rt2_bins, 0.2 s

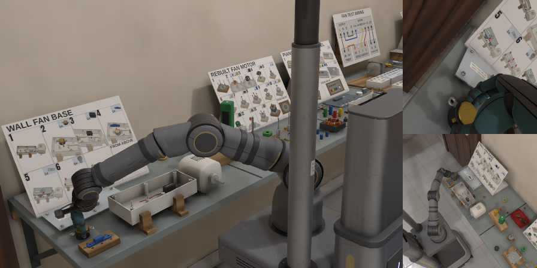R 488 409 20, 0 -1 -100, 98 -22 0, 33, tips 13 16 104, 18 61 105, 4 62 105. Base. Camera -542 859 703, 70 -62 -36, -68 -73 -5

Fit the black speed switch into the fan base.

0 128 127 147 128 128 128 196 128 128 128 128 128 128 128 128 128 128 128 128
